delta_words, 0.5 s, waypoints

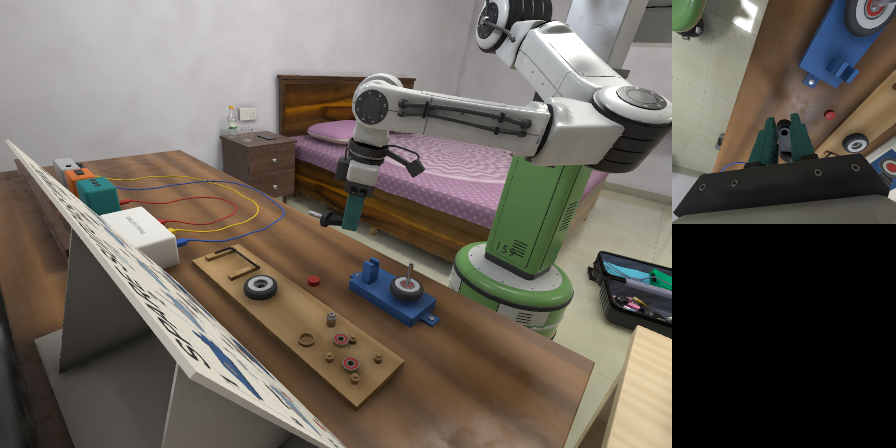R 48 277 590, -12 99 4, -11 3 -99, 21. Camera 370, 3 44 90, 100 -7 0

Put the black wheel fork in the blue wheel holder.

R right 57 up 36 near 77 tipnear 2 cw 13 tipright 4 close 21
